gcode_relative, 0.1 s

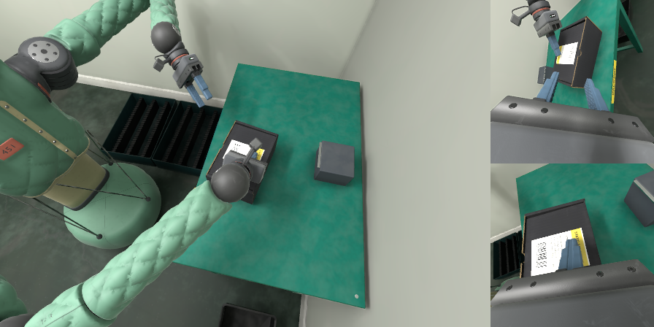R 811 278 115, -5 77 -64, 100 6 0, 0. L 599 356 185, 77 -38 -52, -57 -4 -82, 50. Base. Camera 937 -53 733, -20 42 -88, 90 44 1

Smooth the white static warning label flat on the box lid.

T1 G91 G1 X4.0 Y0.1 Z0.4
